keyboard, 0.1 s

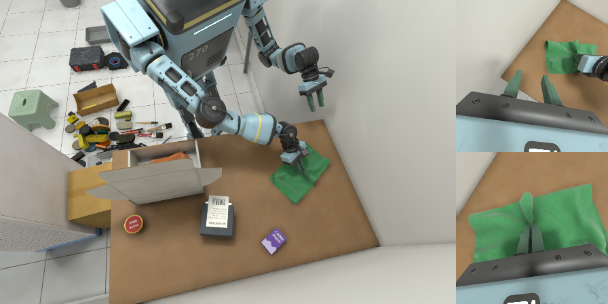R 359 882 337, 48 72 -50, -72 0 -69, 3. L 421 757 587, 39 70 -59, -84 1 -55, 40. Base. Camera 901, 4 90 43, 100 -4 0

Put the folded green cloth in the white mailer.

R> r2 x3
